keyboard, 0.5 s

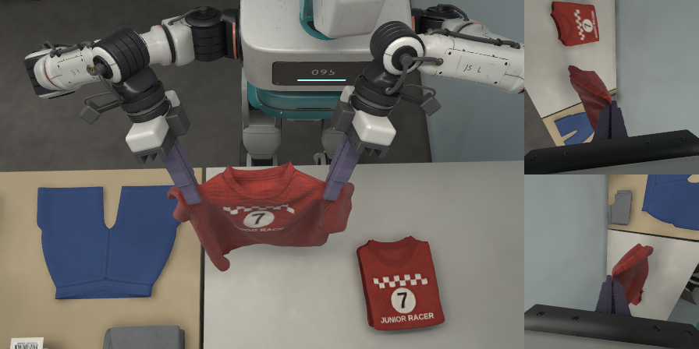R -122 772 202, 30 76 -57, 8 58 81, 3. L 111 772 209, -28 76 -58, 12 -58 -81, 3. Base. Camera 1246, -1 96 29, 100 1 0

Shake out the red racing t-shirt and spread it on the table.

R> r8 s9 x2 L> d1 r8 s9 x2
